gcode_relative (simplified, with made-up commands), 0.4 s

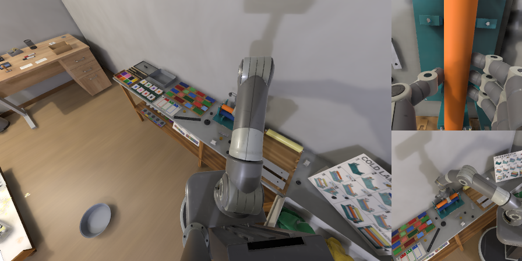R 651 -227 110, 0 0 -100, 72 -69 0, 34, tips 0 -30 175, 30 28 177, 0 27 178, -30 27 178. Base. Camera 10 151 897, 54 -4 -84, -8 -100 0

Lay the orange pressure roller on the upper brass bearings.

G91 G1 X0.3 Y0.0 Z-3.6 A0.5 B0.0 C0.0 S19.2
